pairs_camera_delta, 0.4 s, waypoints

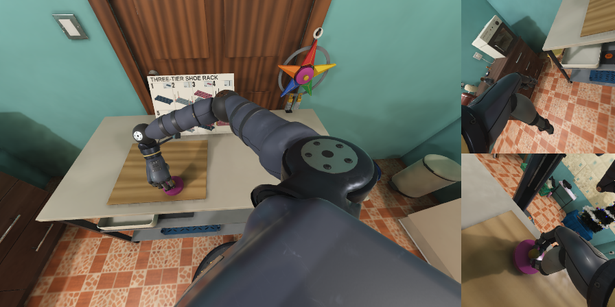R -250 123 638, 0 61 79, 37 74 -57, 14, tips 15 30 124, 24 63 125, 6 56 125, -10 40 63, -21 39 57. L -464 409 235, 0 61 79, 76 52 -40, 96, tips 15 12 123, 21 -106 124, 4 -106 125, -13 -107 122, -28 -104 102. Base. Head -49 52. Camera 625, 0 -61 -79

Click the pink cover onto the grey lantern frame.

R: position x=+15 y=-24 z=-21 grip=-14 thumb thumb_x=+1 thumb_y=+12 thumb_z=-3 index index_x=-1 index_y=-7 index_z=-2 middle middle_x=+0 middle_y=-6 middle_z=-2 ring ring_x=+0 ring_y=+1 ring_z=-5 little little_x=+0 little_y=+1 little_z=-4 | L: position x=+0 y=+0 z=+0 | base forward=+0 left=+0 turn_left=+0.0
